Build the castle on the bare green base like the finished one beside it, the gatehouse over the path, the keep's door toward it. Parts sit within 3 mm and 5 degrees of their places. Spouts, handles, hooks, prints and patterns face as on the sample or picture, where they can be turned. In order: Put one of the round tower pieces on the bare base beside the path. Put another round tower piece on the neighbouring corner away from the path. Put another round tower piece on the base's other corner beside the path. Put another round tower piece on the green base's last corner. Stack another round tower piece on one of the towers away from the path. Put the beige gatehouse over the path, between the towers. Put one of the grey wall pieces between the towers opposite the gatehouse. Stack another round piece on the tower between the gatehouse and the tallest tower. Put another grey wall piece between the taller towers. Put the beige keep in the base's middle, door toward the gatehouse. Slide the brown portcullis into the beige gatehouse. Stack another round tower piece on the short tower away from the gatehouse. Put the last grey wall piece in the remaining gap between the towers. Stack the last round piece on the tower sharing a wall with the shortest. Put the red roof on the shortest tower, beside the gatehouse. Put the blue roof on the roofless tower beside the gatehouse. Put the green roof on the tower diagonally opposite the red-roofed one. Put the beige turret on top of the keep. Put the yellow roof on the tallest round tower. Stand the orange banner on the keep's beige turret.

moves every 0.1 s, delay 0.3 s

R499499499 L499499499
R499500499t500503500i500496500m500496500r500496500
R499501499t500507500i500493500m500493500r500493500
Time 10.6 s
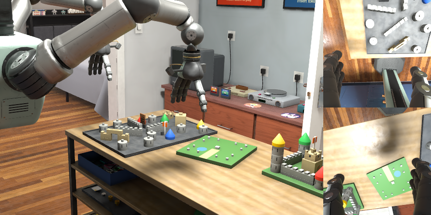C515 R526589598500600500447500585126t500425645i523574647m500574647r477574647e485505536 L438582693500600500554500416126t500576645i523426647m500426647r477426647e364499698

Rt500510500i500490500m500490500r500490500
Rt500511500i500490500m500490500r500490500
Rt500509499i500490499m500490499r500490499
Rt500507499i500489499m500489499r500489499
Rt500506500i500489500m500489500r500489500
Rt500506500i500489500m500489500r500489500
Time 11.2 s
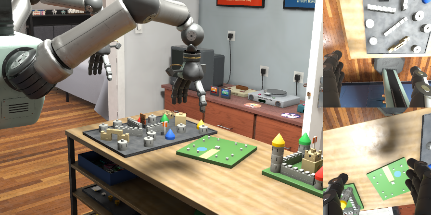C515 R526589598500600500447500585111t500434646i523563647m500563647r477563647e485505536 L438582693500600500554500416126t500576645i523426647m500426647r477426647e364499698

Rt500507500i500489500m500489500r500489500
R498499499t500508500i500488500m500488500r500488500
Rt500509500i500488500m500488500r500488500
Rt500510500i500495500m500495500r500495500
Rt500510500i500495500m500495500r500495500
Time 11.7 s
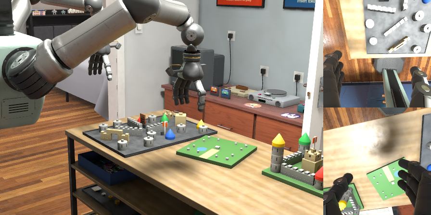C515 R526589598500600500447500585086t500443645i523547647m500547647r477547647e485505536 L438582693500600500554500416126t500576645i523426647m500426647r477426647e364499698

R499499499t500510500i500496500m500496500r500496500
Rt500510500
Rt500500499i500499500m500499500r500499500
Rt500507499i500495500m500495500r500495500
Rt500502500i500499500m500499500r500499500 B500500501
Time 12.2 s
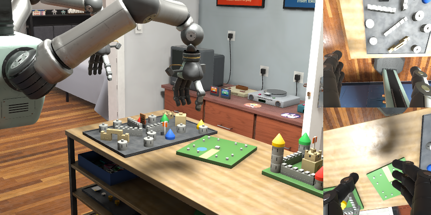C515 R526589598500600500447500585063t500455645i523536647m500536647r477536647e485505536 L438582693500600500554500416126t500576645i523426647m500426647r477426647e364499698

Rt500505500 B502500506
R499499499t500506500i500498500m500498500r500498500 B504501515
Rt500502500i500501500m500501500r500501500 B507501527
Rt500501500 B510502537
B513503546
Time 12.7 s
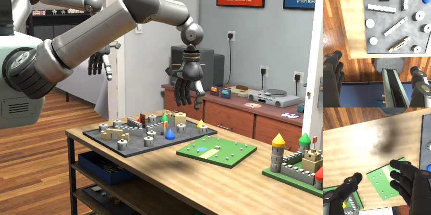C515 R526589599500600500446500584053t500462645i523533647m500533647r477533647e485505537 L437582694500600500554500416126t500576645i523426647m500426647r477426647e363499699

B514504553
B516504562
B518504569
B519504574
B520505577
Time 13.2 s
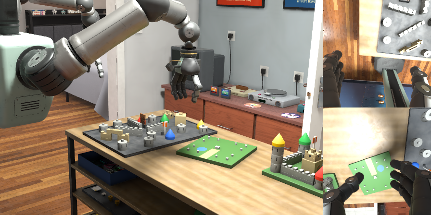C515 R524589626500600500435500576051t500465645i523534647m500534647r477534647e493505559 L423582707500600500566500425126t500576645i523426647m500426647r477426647e349499701

B521505579
B520505578
B520505579
B520505577
B520505574
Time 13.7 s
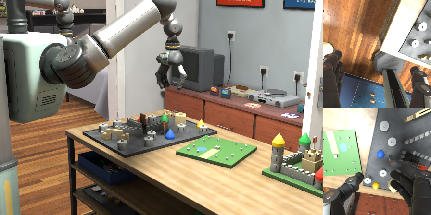C515 R510589676500600499416500554051t500465645i523534647m500534647r477534647e499505603 L390582726500600500584500446126t500576645i523426647m500426647r477426647e321499699

B518505569
B516504561
B514503553
B512502545
B509502538
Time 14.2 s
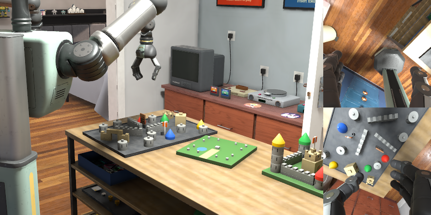C515 R482589721500600499404500529051t500465645i523534647m500534647r477534647e492505648 L353582735500600500596500472126t500576645i523426647m500426647r477426647e294499690

B507501527
B504501517
hold
hold
hold
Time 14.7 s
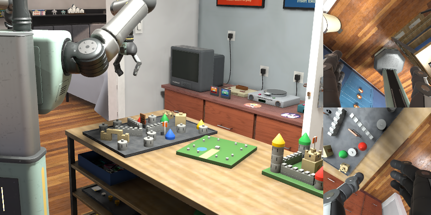C515 R461589742500600499401500513051t500465645i523534647m500534647r477534647e483505671 L331582735500600500599500488126t500576645i523426647m500426647r477426647e280499681

hold
hold
hold
hold
hold
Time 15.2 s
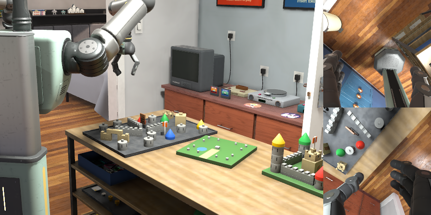C515 R460589743500600500401500512051t500465645i523534647m500534647r477534647e482505673 L330582734500600500599500489126t500576645i523426647m500426647r477426647e279499680

hold
R500497499 L500497499
R500493499e498494503 L500493499e502494502
R500486499e498487503 L500486499e502486503
R500479498e498481502 L500480498e502480502
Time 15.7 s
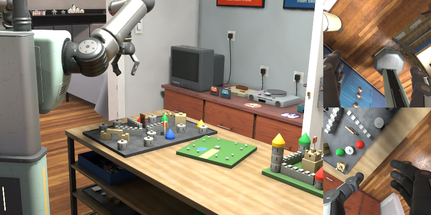C515 R459589743500600500401500512051t500465645i523534647m500534647r477534647e482505673 L330582735500600500599500489126t500576645i523426647m500426647r477426647e279499680

R500475498e497479502 L500475498e503478501
R500474498e497479502 L500474498e503478501
R500475499e497479502 L500474499e503478502
R500478499e497480503 L500478499e503480503
R500479499e497481503 L500479499e502480503
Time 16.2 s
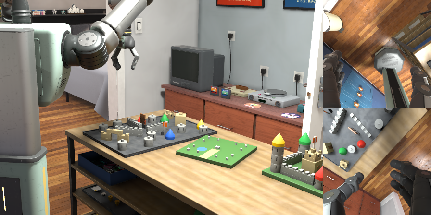C515 R460580743500600500401500512051t500465645i523534647m500534647r477534647e482497672 L330574735500600500599500489126t500576645i523426647m500426647r477426647e279491680

R500480498e498481503 L500480499e502480502
R500479498e498480502 L500479499e502479502
R500479498e498481502 L500479498e502480502
R500479499e498481503 L500479498e502480502
R500479499e498481503 L500478499e502480503
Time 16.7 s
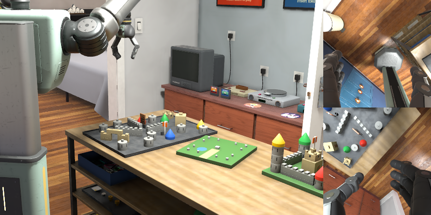C515 R459568744500600499401500512051t500465645i523534647m500534647r477534647e482486672 L330561735500600500599500489126t500576645i523426647m500426647r477426647e280479680

R500479498e498480503 L500479499e502480503
R500479498e498480503 L500479499e502479503
R500484498e499482503 L500484498e501481504
R500490499e499489503 L500490498e501488504
hold
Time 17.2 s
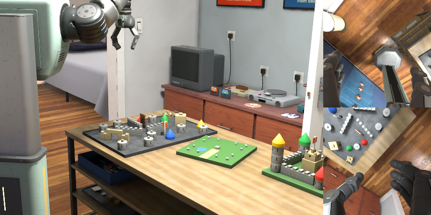C515 R459557743500600500401500512051t500465645i523534647m500534647r477534647e482474672 L330550735500600500599500489126t500576645i523426647m500426647r477426647e280467680

hold
R500499499
hold
hold
R500503496500498500500
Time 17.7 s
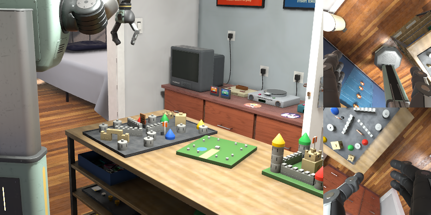C515 R459552743500600500401500512051t500465645i523534647m500534647r477534647e482469673 L330546735500600500599500489126t500576645i523426647m500426647r477426647e279462681

R499508493500496500500
R498518489500493500500
R497527486500489500500
R497535482500485500500
R496540479501483500500
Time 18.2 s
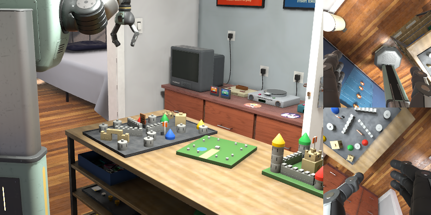C515 R459555742500600500400500508051t500465645i523534647m500534647r477534647e483469672 L330546735500600500599500489126t500576645i523426647m500426647r477426647e279462681

R496543478501483500500
R496542478500483501500e514524503
R495544478500482501500e516531504
R495544478500482500500e514533505
R495543478500482500500
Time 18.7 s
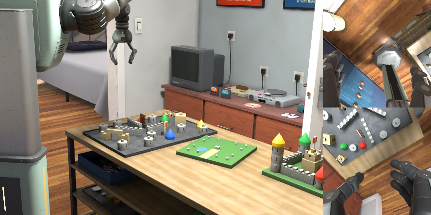C515 R457576732501600500402501479051t500465645i523534647m500534647r477534647e491477671 L330545735500600500599500489126t500576645i523426647m500426647r477426647e279462681

R495543479500482500500e508530505
R496544479501482500500
R496544479501483500500
R496540482500485500500e503529505
R496538485500487501500e503531504
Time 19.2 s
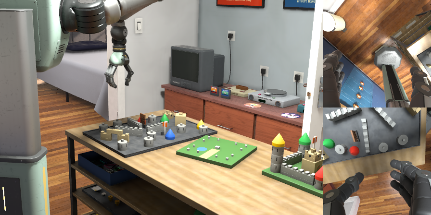C515 R454601721501600500415500447051t500465645i523534647m500534647r477534647e498493673 L330546735500600500599500489126t500576645i523426647m500426647r477426647e279462681

R498531490500490501500e503528502
R499524493501494500500e502523501
R500516496501497500500e500518501
R500509498
hold
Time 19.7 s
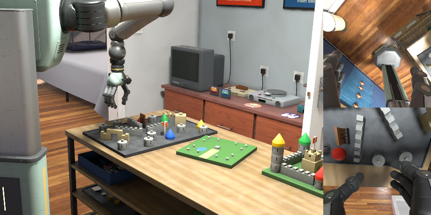C515 R453621714500600500431500428051t500465645i523534647m500534647r477534647e501508675 L330546735500600500599500489126t500576645i523426647m500426647r477426647e279462681

R499500499
hold
hold
R500503499
R500508498
R499516498500499500500
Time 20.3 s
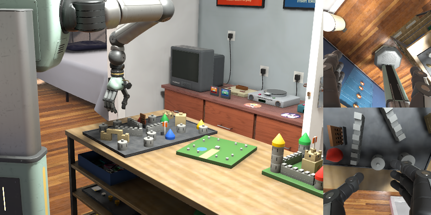C515 R452625714500600500432500427051t500465645i523534647m500534647r477534647e501513675 L330545735500600500599500489126t500576645i523426647m500426647r477426647e279462681

R498522498
R498525498
R499523498
R499520499
R499515499t500502500i500498500m500498500r500498500
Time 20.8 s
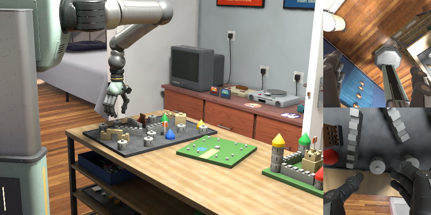C515 R452632713500600500432500426051t500465645i523534647m500534647r477534647e500517676 L330545735500600500599500489126t500576645i523426647m500426647r477426647e279462681

R500510499t500505500i500495500m500495500r500495500
R500505499t500509500i500491500m500491500r500491500
R500502499t500511500i500489500m500489500r500489500
Rt500512500i500488500m500488500r500488500
Rt500506500i500488500m500495500r500488500
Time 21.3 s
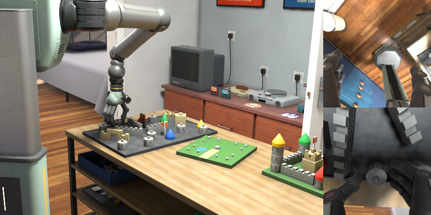C515 R451642713500600500432500426049t500466645i523532647m500532647r477532647e498523678 L330545735500600500599500489126t500576645i523426647m500426647r477426647e279462681

Rt500502499i500495500m500498499r500495500
Rt500510496i500498498m500492497r500498498
Rt500520492i500496497m500487496r500496497
Rt500526489i500492496m500483495r500492496
Rm500481494
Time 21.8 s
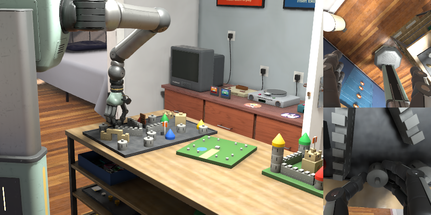C515 R452642713500600500432500426036t500473646i523517647m500527648r477517647e498524678 L330545735500600500599500489126t500576645i523426647m500426647r477426647e279462681

R500498499t500522491m500478493r500491497
R500494499i500493498m500477493r500492497
R501488498
R503481496e503487498
R508477492500502500500
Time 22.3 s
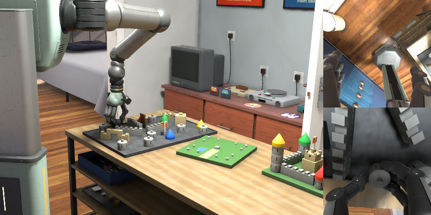C515 R452642713500600500432500426033t500478643i523515645m500529647r477516645e498524678 L330545735500600500599500489126t500576645i523426647m500426647r477426647e279462681

R518478483500504500500
R528483472499506500500e530500467
R535488467499508500500
R539494463499509501500
R540496463500509501500
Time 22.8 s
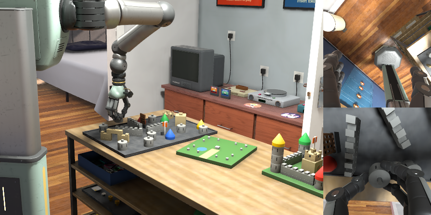C515 R454634711500600501431500428033t500478644i523515645m500528647r477515645e504517672 L330546735500600500599500489126t500576645i523426647m500426647r477426647e279462681

R540498462499509501500
R540499461499509500500e523506443
R540498462500509500500
R540498462499509500500
R540498463499509500500
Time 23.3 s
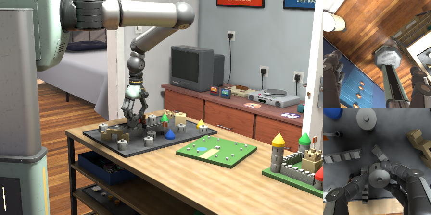C515 R474629692498600500421499439033t500478644i523515645m500528647r477515645e520518645 L330545735500600500599500489126t500576645i523426647m500426647r477426647e279462681

R540498462499510500500
R540498462500510501500
R540498461500509501500
R539498461500509500500
R539498461499509500500
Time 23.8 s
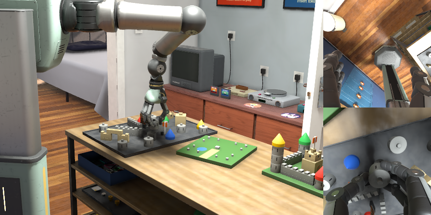C515 R497629669497600499411497455033t500478644i523515645m500528647r477515645e526520612 L330545735500600500599500489126t500576645i523426647m500426647r477426647e279462681

R539499463499509500500e489502461
R536501467500508500500t500521492i500493497m500476492r500493498
R531505470500507500500
R524509476500506500500
R516512483500504500500
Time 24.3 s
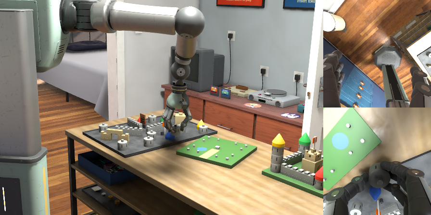C515 R519629648495600499404495472033t500478644i523515645m500528647r477515645e521521585 L330545734500600500599500489126t500576645i523426647m500426647r477426647e280462681

R508512491
R502509497
hold
R499500499
R499499499500501500500
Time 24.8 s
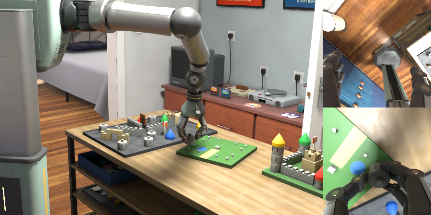C515 R531634637494600500402494480033t500477644i523514644m500528647r477515645e519521578 L330545735500600500599500489126t500576645i523426647m500426647r477426647e280462681

hold
hold
hold
hold
R498498500
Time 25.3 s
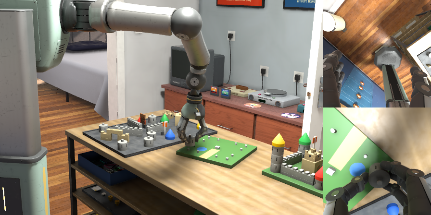C515 R531635637494600500402494481033t500477644i523514644m500528647r477515645e519521579 L330545735500600500599500489126t500576645i523426647m500426647r477426647e280462681

hold
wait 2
R497501499501499500500e499503498
R496504498e499503498
R496505498501499501500e499502498
R497506499501499501500
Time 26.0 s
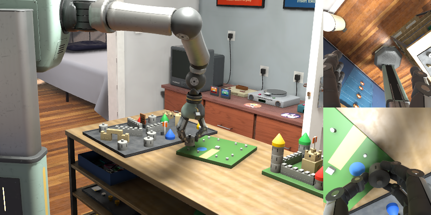C515 R530635638494600500402494481033t500477644i523514644m500528647r477515645e519521579 L330545735500600500599500489126t500576645i523426647m500426647r477426647e280462681

R498506499
R499505499
R499505499
R498506498
R499506499t500521493
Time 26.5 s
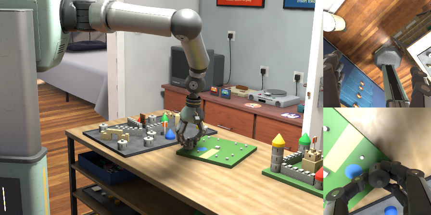C515 R529639637493600501402493479033t500477644i523514644m500528647r477515645e519522579 L330545735500600500599500489126t500576645i523426647m500426647r477426647e280462681

R499506499
hold
hold
Rt500516495i500495499m500482495r500495499
R499501499t500505499i500498500m500494499r500498500
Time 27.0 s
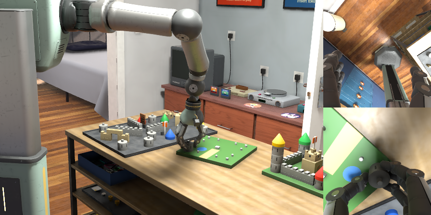C515 R529641637493600501402494479033t500477644i523514644m500528647r477515645e520522581 L330545734500600500599500489126t500576645i523426647m500426647r477426647e280462681

R499500499t500499500i500501500m500501500r500501500
R499500499
R499499499t500499500i500501500r500501500
R499498498i500501500m500501500r500501500
R499493498t500497500i500503500m500502500r500503500
R498488499t500493500i500511501m500506500r500511501
R493482504t500487500i500518501m500508499r500518500
R486480511500499499500t500491500i500515501m500506499r500516500
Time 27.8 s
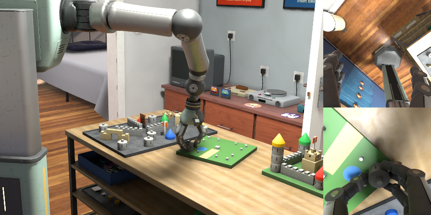C515 R529641637493600501402493479038t500475644i523516645m500530647r477516645e520522581 L330545735500600500599500489126t500576645i523426647m500426647r477426647e280462681

R476482521500498498500t500495500i500509501m500502499r500509500
R468486528500498498500m500499500r500503501e507502518
R463490533500497498500m500498501e509504526
R461493535500497499500m500497500
R459495536500497499500i500501500
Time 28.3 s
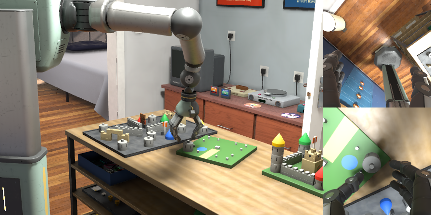C515 R524633642495600501403495478055t500465644i523532646m500537646r477534646e520521580 L330545734500600500599500489126t500576645i523426647m500426647r477426647e280462681

R459497534500497498500
R464498530500498498500
R467500527500498499500
R474503521500498499500
R481506516
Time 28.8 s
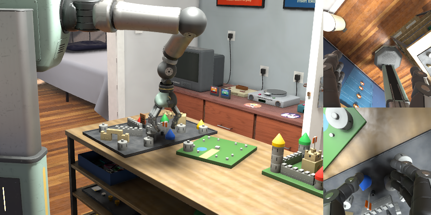C515 R505630660498600500404498473052t500465644i523533646m500534646r477534647e525521600 L330545735500600500599500489126t500576645i523426647m500426647r477426647e280462681

R489508509
R495507503
hold
hold
hold
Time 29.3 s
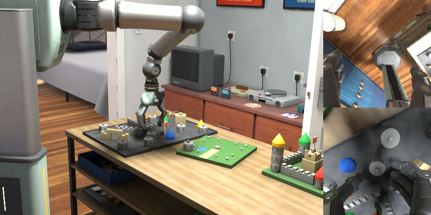C515 R492632673500600500405500470052t500465644i523534646m500534646r477534647e526520621 L330545735500600500599500489126t500576645i523426647m500426647r477426647e279462681

R499500499
R499501499
R500505499
R500510499
R500516499
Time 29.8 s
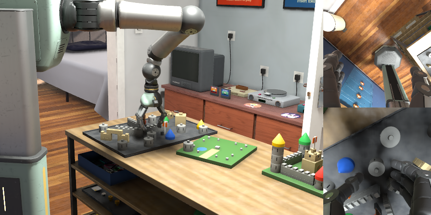C515 R491633673500600500405500470052t500465644i523534646m500534646r477534647e526520621 L330545735500600500599500489126t500576645i523426647m500426647r477426647e279462681

R500519499t500501500i500499500m500499500r500498500
R499515499t500505500i500495500m500495500r500495500
R499508499t500508500i500492500m500492500r500491500
R499503499t500511500i500489500m500489500r500489500
Rt500511500i500489500m500488500r500488500
